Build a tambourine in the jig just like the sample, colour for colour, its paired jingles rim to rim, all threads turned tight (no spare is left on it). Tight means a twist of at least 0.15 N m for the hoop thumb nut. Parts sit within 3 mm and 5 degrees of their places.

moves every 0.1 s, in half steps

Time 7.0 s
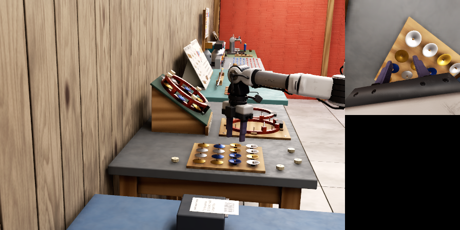C514 R562618621500600500559500420055e631562563

hold
R502508502
R502518504
R502526504
R502528504
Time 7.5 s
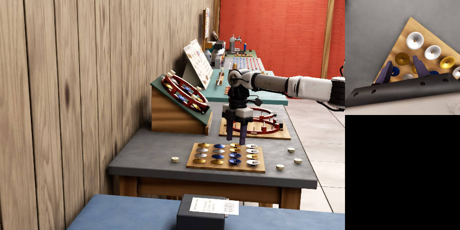C514 R562622622500600500559500419055e631563563

R502522502
R500514500
hold
R500502500
R500500500500500500482
hold
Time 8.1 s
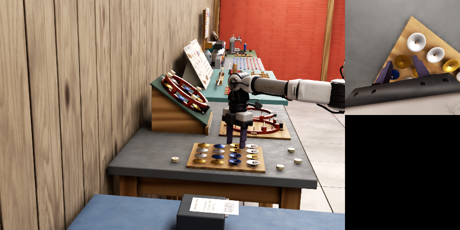C514 R562625622500600500559500419055e631565563

hold
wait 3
R500500500500500500495
hold
hold
R500482500
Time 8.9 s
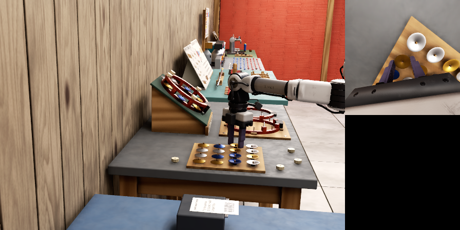C514 R562625622500600500559500419041e631565563

R502462502
R509442511
R522432526
R544446553
R561472574
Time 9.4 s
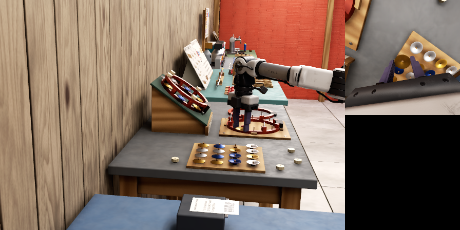C514 R569611630499600500559500420041e631557564

R568490585
R571498589
R573502589
R573502589
R572500587
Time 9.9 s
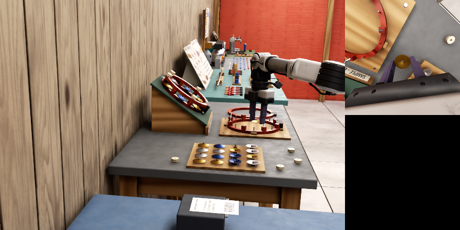C514 R588610654499600500559500420041e625553570

R572500587
R570500587
R568504585
R557520568
R539534547
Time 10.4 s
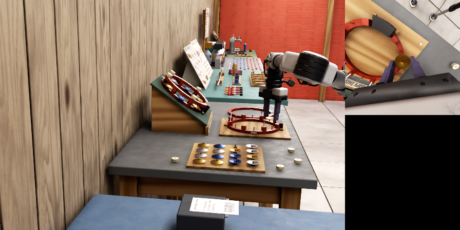C514 R605613675499600499559500420041e611547584

R520536525502500498500
R505530508
R500516500
hold
hold
R498504498
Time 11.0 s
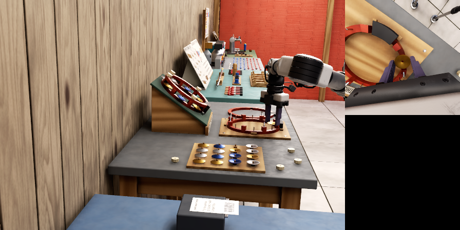C514 R607618677500600500559500420041e608550587

R498508496
R498508496
R500510498
R500514500
R500516500
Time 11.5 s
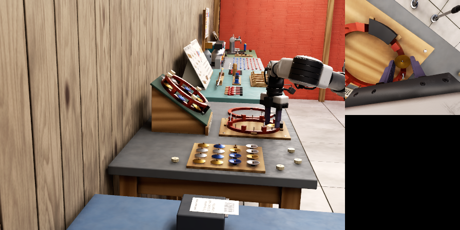C514 R606621676500600500559500420041e608551586

R500516500
R500514502
R500508500
hold
R500500500
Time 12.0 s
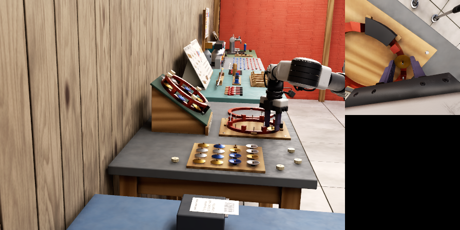C514 R606623676500600500559500420041e607552586

hold
R500500500500500500513
hold
hold
hold
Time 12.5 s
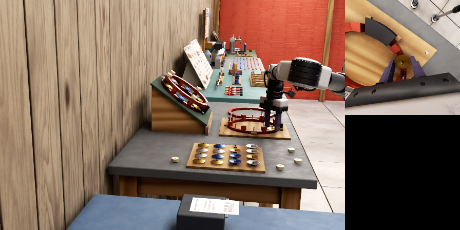C514 R606623676500600500559500420050e607552587

hold
hold
R500496500
R500476500
R496452496
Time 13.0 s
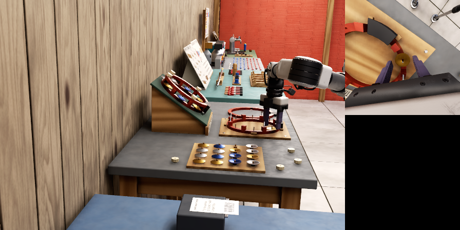C514 R606620676500600500559500420054e608551586

R477440484
R452442467
R428462453
R414486442
R407500436
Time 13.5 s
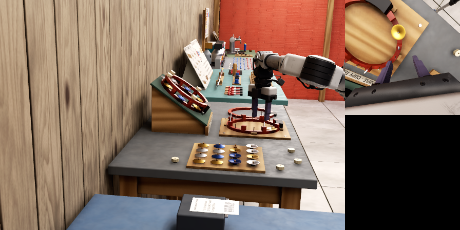C514 R589610665500600500559500420054e615550579

R407502436
R407500438
R407500438498500502500
R407500438
R407500436
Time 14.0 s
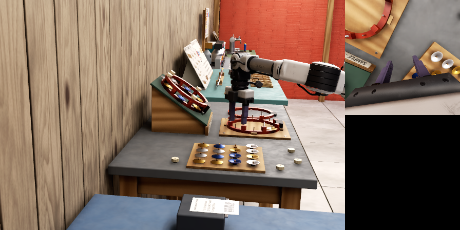C514 R565610648500600500559500419054e618554575

R407500438
R407500438
R407500438
R409504440
R420522450
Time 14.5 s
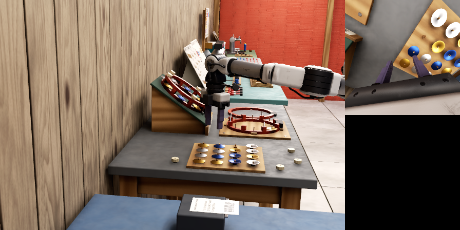C514 R543610632501600500559500419054e614557578

R437540460
R462546477
R483540491
R496524498
hold
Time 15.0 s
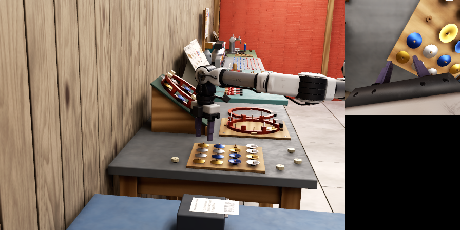C514 R534620626500600500559500419054e611562580

hold
hold
R498510500
R498520500
R498528500
R500528500
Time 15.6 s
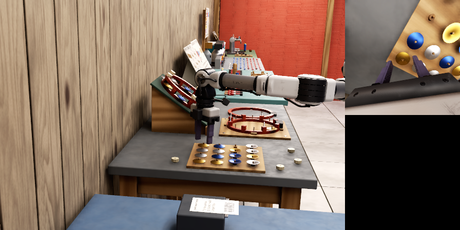C514 R533624626500600500559500419054e611564579

R500520500
R500512498
R500506498
hold
R500500500500500500483
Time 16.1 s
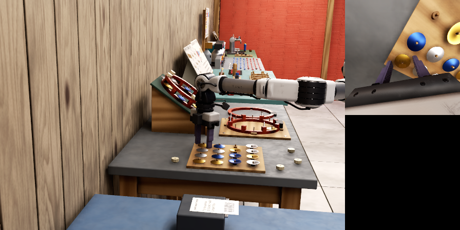C514 R533627626500600500559500419054e611566579

hold
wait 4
R500500500500500500495
hold
hold
R500484500
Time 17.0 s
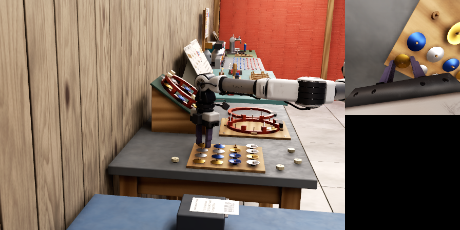C514 R533627626500600500559500419041e611566579

R502464502
R508438505
R519426513
R544440531
R572462549
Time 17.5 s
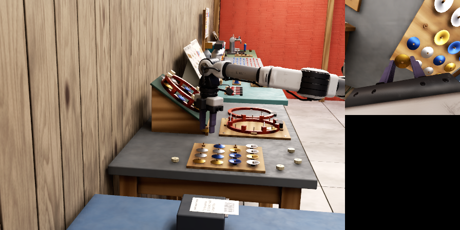C514 R538612629500600500559500419041e613558578

R586482558
R591496560
R591502562
R593502564
R593500564
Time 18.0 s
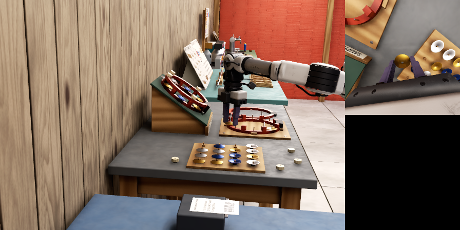C514 R562610645499600499559500419041e618554575

R593500564
R593502564
R593502564
R591500564
R591502562
